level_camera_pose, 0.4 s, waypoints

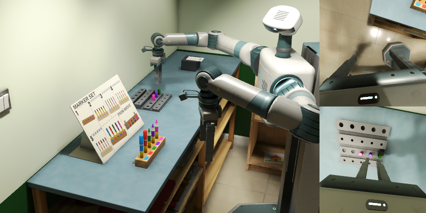R -13 929 2300, 0 100 -1, 36 1 93, 29. L 159 754 1255, 0 100 0, -4 0 100, 128. Base. Camera 1836, 0 43 90, 100 0 0
R497732825500600499536501593029 L540688564500600500496500600128 B500500500

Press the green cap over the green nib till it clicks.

R498742834500600500536500593029
